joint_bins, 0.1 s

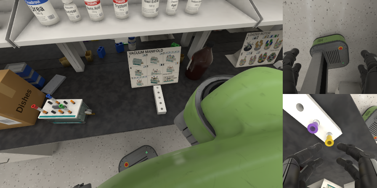R joints 87 37 36 18 152 121 -68, 171 -740 1005, 22 14 -97, -51 86 1, 30, tips 19 -23 147, 18 23 146, -18 22 147, -18 -23 147. L joints 84 8 -11 69 147 99 -128, 97 435 695, -7 -28 -96, 97 -26 0, 126, tips 18 74 147, 18 -74 147, -18 -74 147, -18 74 147. Torso joints 845. Base. Head -28 58. Camera 91 -34 1678, 47 -25 -85, -47 -88 0

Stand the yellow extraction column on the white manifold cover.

128 129 123 129 130 124 130 60 128 128 128 128 128 128 128 128 128 128 128 128 128 128 128 128 128 128 128 255 128 128 128 128 128 128 128 128 128 128 128 128 128 128 128 128 128 128
